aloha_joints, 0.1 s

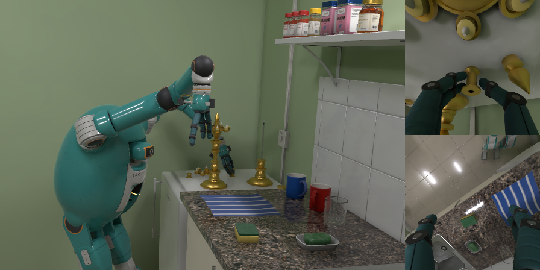R joints 133 5 95 70 74 114 39, 510 -321 367, 0 0 -100, 0 100 0, 126, tips 0 -75 146, 12 74 147, -12 74 147. L joints 72 114 -97 96 -61 26 75, 397 619 32, 45 1 -89, -2 100 0, 21, tips 0 20 146, 12 -18 147, -12 -19 147. Torso joints 463. Base. Camera 982 -1772 633, -30 94 -17, 95 31 4
[1.248, 1.992, -1.693, 1.683, -1.059, 0.462, 1.307, 0.17, 0.000, 0.020, 0.146, 0.012, -0.018, 0.147, -0.012, -0.019, 0.147, 2.313, 0.081, 1.666, 1.218, 1.283, 1.997, 0.674, 1.00, 0.000, -0.075, 0.146, 0.012, 0.074, 0.147, -0.012, 0.074, 0.147, 0.463, 0.000, 0.000, 0.000]

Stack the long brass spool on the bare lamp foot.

[1.248, 1.992, -1.693, 1.683, -1.058, 0.462, 1.307, 0.09, 0.000, 0.015, 0.146, 0.012, -0.012, 0.147, -0.012, -0.013, 0.147, 2.313, 0.081, 1.666, 1.218, 1.283, 1.997, 0.674, 1.00, 0.000, -0.075, 0.146, 0.012, 0.074, 0.147, -0.012, 0.074, 0.147, 0.463, 0.000, 0.000, 0.000]
